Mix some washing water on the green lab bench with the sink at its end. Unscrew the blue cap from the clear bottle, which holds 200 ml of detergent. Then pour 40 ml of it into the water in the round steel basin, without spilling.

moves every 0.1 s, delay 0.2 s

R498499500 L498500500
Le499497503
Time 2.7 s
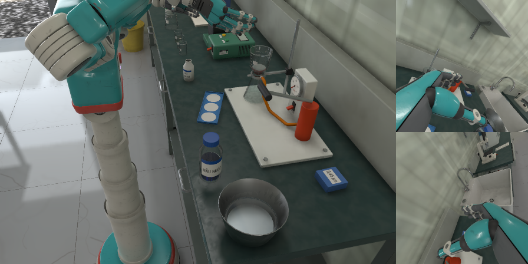C539 R517548398590518541531540414063t510492581i514569582m503570583r492570580l481569568e441554370 L488584494529510405405492471064t510508581i514431582m503430583r492430580l481431568e422614535

Le496491507
L499499501e494487510
R498502501503500501500 L500499501500499498500e495490507
R498505501507500502500 L501500500501499494500
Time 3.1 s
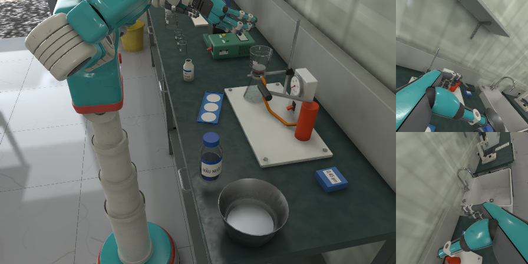C539 R517547398589518541531540414063t510492581i514569582m503570583r492570580l481569568e441554370 L488584494529510405405492470064t510508581i514431582m503430583r492430580l481431568e421612536

R497511500514501504500 L503500499503497488500
R495518500524502508500 L507500498504495480500
R494523500530503511500 L509500497505494475500
R493526500533504512500 L509500497507494473500
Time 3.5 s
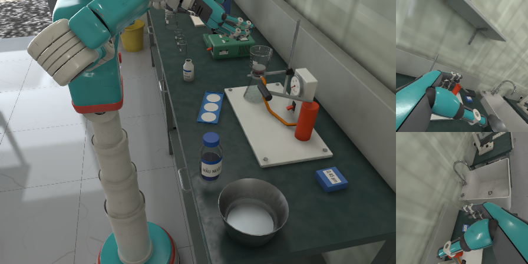C539 R516551398589516542528554421063t510492581i514569582m503570583r492570580l481569568e442556370 L490584494533509406406505467064t510508581i514431582m503430583r492430580l481431568e420612537

R493526501534506513500e508528494 L508500498509494473500
R494525502533506514500e495510497 L508500498509494473500
R493525502532507514500 L507500498509494473500
R492524502530508514500 L506500500510493474500
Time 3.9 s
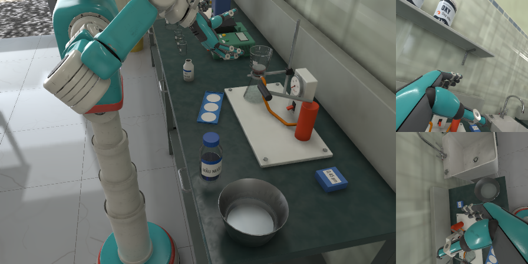C539 R515561398590510543512589455063t510492581i514569582m503570583r492570580l481569568e445567366 L495584492543503410418544463064t510508581i514431582m503430583r492430580l481431568e420617532

R493523502529508515500 L506500503510492475500
R494524501530508516500 L505499499511495474500
R494524501531509517500 L505500497512495474500
R494524501530510517500 L504500497513495474500
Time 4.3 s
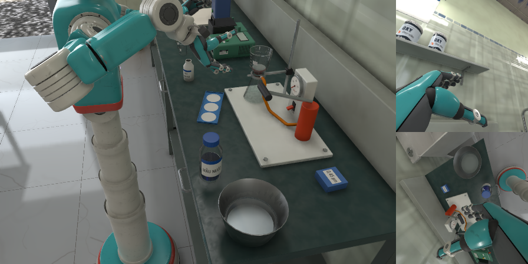C539 R512573399593511536486599505063t510492581i514569582m503570583r492570580l481569568e438566366 L498584492552497415449579466064t510508581i514431582m503430583r492430580l481431568e426606541

R493524501529510518500 L504500498513495474500
R493523502529510519500 L503500499513496474500
R494523502528511520500 L503500499513497474500
R494523502528511520500 L503500499513497474500
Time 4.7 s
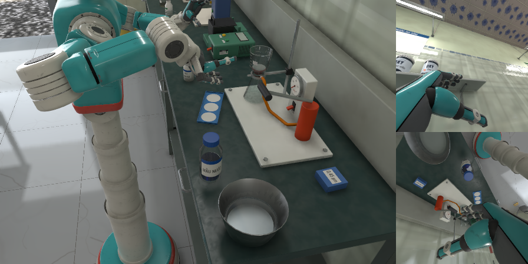C539 R510582399594519530469584544063t510492581i514569582m503570583r492570580l481569568e435566366 L501584491556492417481595478064t510508581i514431582m503430583r492430580l481431568e432607539

R494523502528511521500 L503500499514497474500
R494522502527511521500 L502499499514498474500
R494522502527511521500 L502499499514498474500
R494522501527511522500 L502500499514499474500
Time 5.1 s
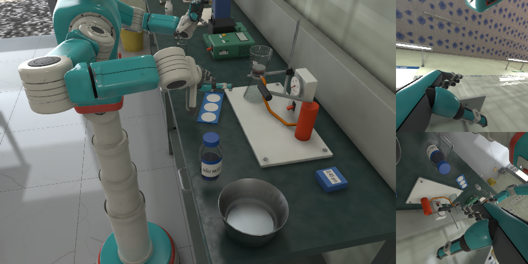C539 R508593400590535526460547579063t510492581i514569582m503570583r492570580l481569568e434567366 L503584490555486417519598497064t510508581i514431582m503430583r492430580l481431568e439607537

R495522501526511523500 L501500500514500475500
R495522501526511523500 L500499500515500475500
R495523501526511523500 L500499500515501475500
R494522501526510523500 L500499500515502475500
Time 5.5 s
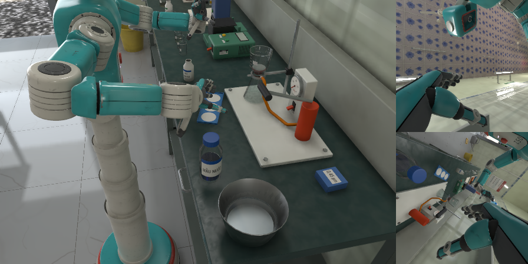C539 R506604400579554530469493595063t510492581i514569582m503570583r492570580l481569568e436571365 L504584490549483414558579518064t510508581i514431582m503430583r492430580l481431568e449605534

R495522501526510523500 L500499500515503475500
R495522501525511523500 L500499499516503475500
R495523501525511523500 L499499499516504476500
R495523501526510523500 L498499500517505477500
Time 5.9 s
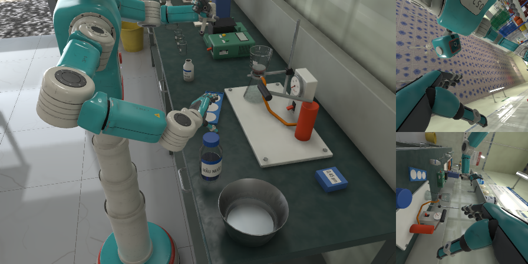C539 R505614400565564542493451587063t510492581i514569582m503570583r492570580l481569568e440574365 L504584489540486409583547529064t510508581i514431582m503430583r492430580l481431568e456599531

R495523501526510524500 L498498500517505477500
R495523501526510524500 L498498500518506477500
R495523500526510523500 L497498500519506478500
R495524500526510523500 L497498500519507479500
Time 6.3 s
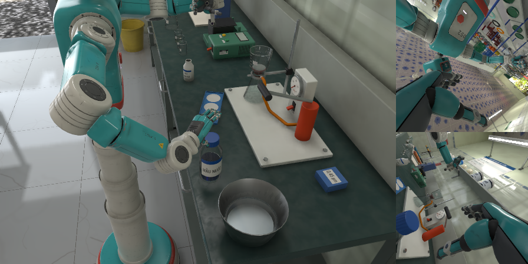C539 R503623401551565556522427565063t510492581i514569582m503570583r492570580l481569568e444578365 L504584489531496405594514530064t510508581i514431582m503430583r492430580l481431568e460594530

R495524501526510523500 L496498499520508480500
R495524501526510523500 L496498499521508481500
R494524501526511522500 L495498499521508482500
R494524501526511522500 L495497499522508483500e505477498
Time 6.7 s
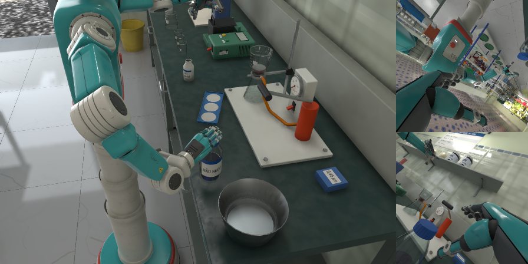C539 R501635401540553575559422523063t510492581i514569582m503570583r492570580l481569568e453587368 L503584488521518404595473516064t510508581i514431582m503430583r492430580l481431568e464584528

R494525501527511522500 L495497499523508484500e502474499
R494525501527511521500e511526514 L494497499524508485500e500471499
R494525502527512521500e509525515 L494498498525508487500e499471498
R494525502527512521500 L493498498526507489500e499470495
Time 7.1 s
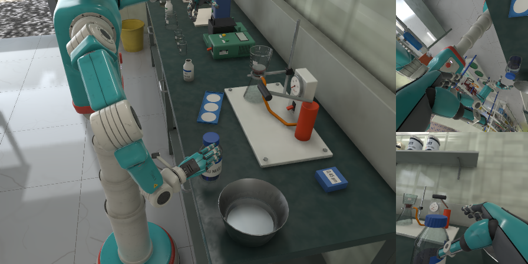C539 R499645401539532586581444484063t510492581i514569582m503570583r492570580l481569568e457597373 L502584488517544412586449491064t510508581i514431582m503430583r492430580l481431568e465574528

R493525502527512520500 L493498498527506490500e498470493
R493524502526513518500 L493498498526505492500e499472490
R494521502523512516500 L493498498523504494500e500476489
R496515501517508511500 L494498499517503496500e499481490
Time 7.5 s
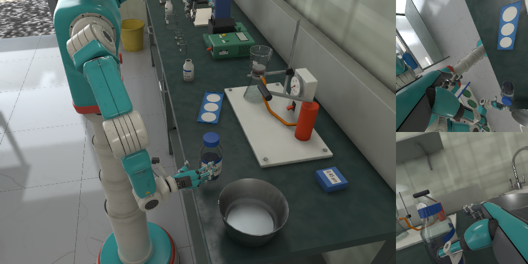C539 R497654402547512587587476456063t510492581i514569582m503570583r492570580l481569568e458605377 L500584487518569430576445466064t510508581i514431582m503430583r492430580l481431568e464564527

R497508501510505507500 L496499500511501498500e499487492
R498503501
R499500501501501501500
hold
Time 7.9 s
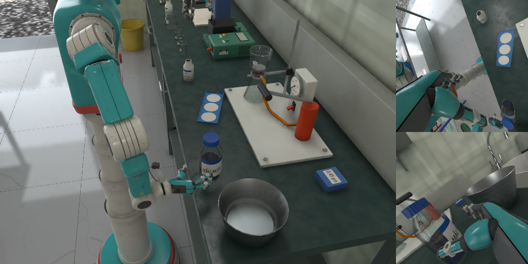C539 R496659402556500583583500444063t510492581i514569582m503570583r492570580l481569568e457611381 L499584487520582447572450452064t510508581i514431582m503430583r492430580l481431568e463556523

hold
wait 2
R498499501 L496499501
R498498502
hold
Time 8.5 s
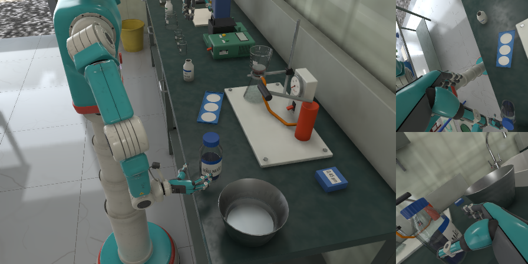C539 R496659402556500583583500444063t510492581i514569582m503570583r492570580l481569568e457611381 L499584487520582446572450452064t510508581i514431582m503430583r492430580l481431568e463556523

L498500501
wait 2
Rt500499500i500502500
Rt500494498i500507497m500504498r500502499
Rt500488493i500513492m500511494r500508496l500504497
Rt499486490i500516489m500513492r500514492l499509493
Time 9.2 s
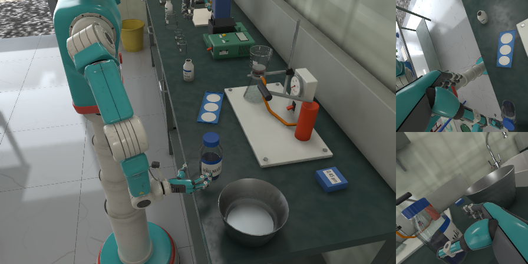C539 R496659402556500583583500444063t510492581i514570582m503570583r492570580l481569568e457611381 L498584487520582446572450452064t510508581i514431582m503430583r492430580l481431568e463556524

Rt499488491i500514490m500513491r500515490l499511490
Ri500509492m500509493l498512489
Rt501497497r500506495
Rt500499498i500503496r500502498
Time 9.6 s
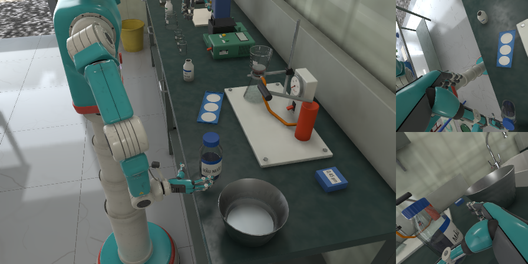C539 R496659402556500583583500444063t509478573i514584575m503583575r492583573l481575563e457611381 L498584487520582446572450452064t510508581i514431582m503430583r492430580l481431568e463556524

Rt500500499i500502497r500501499l499503497
Rt501500499i500502497
Ri500502497
Ri500502497
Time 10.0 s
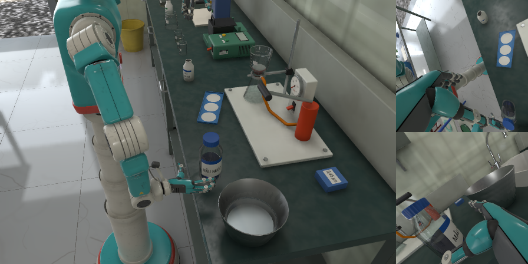C539 R496659402556500583583500444063t509476570i514587572m502588571r492588569l480582555e457611381 L498584487520582446572450452064t510508581i514431582m503430583r492430580l481431568e463556524

Ri500502497
Ri501502498
hold
hold
hold
hold
Ri500502497
Ri500502498
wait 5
Ri500501498
Ri500501498
Ri500501498
R500501503i500502497
R504505510i500502497
R508508517i500502497
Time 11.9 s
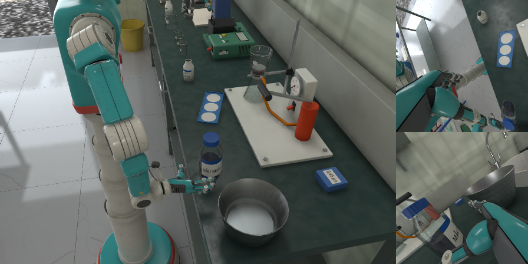C539 R496659403556500583583500444063t510476569i514587572m502588571r492588569l479583554e457611381 L498584487520582446572450452064t510508581i514431582m503430583r492430580l481431568e463556524

R512509523i500502497
R513508525i500502497
R512505522i500502497
R509502517i500502497
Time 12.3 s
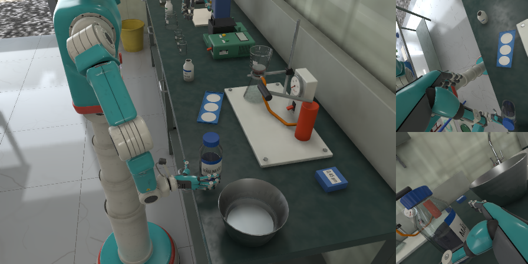C539 R500663410556500583583500444063t510476569i514587572m502588571r492588569l479583554e458614385 L498584487520582446572450452064t510508581i514431582m503430583r492430580l481431568e463556524

R506500512i500502498
R503500508
hold
hold
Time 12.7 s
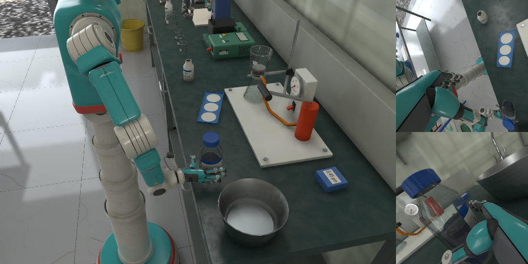C539 R504664416556500583583500444063t510476569i514587572m502588571r492588569l479583554e460616389 L498584487520582446572450452064t510508581i514431582m503430583r492430580l481431568e463556524

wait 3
Ri500501498
R499499501i500501498
Ri500501498
Ri500502497
Ri500502497
hold
Ri501502497
Ri501502497
Ri501502498
hold
Rt500502503i500493504m500495504r500495504l501497504
Rt499504505i500479511
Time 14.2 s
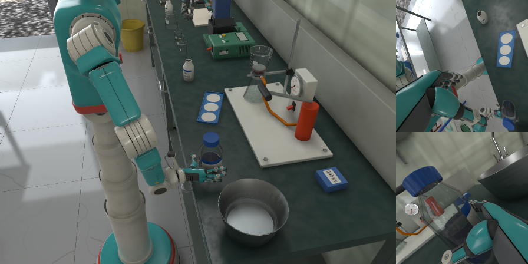C539 R505664417556500583583500444063t510476569i514587572m502588571r492588569l479583554e460617389 L498584487520582446572450452064t510508581i514431582m503430583r492430580l481431568e463556524

Rm500495504r500495504l501497504
Rm500495504r500494504l501496504
Rt500502501i499500500m500495503r500494504l501496504
Rt500502501i500504499m500494504r500494504l501496504
